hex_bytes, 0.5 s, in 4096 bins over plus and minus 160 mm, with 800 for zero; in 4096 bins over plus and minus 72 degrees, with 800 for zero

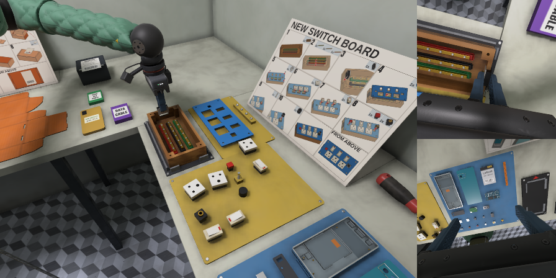R 251 256 39, 0 100 0, 42 0 -91, 110. L -177 432 648, 0 100 0, -42 0 91, 12. Base. Camera 489, -4 67 74, 100 6 0

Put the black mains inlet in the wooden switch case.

8008008008008008000007FF801888800800800FF8800800800
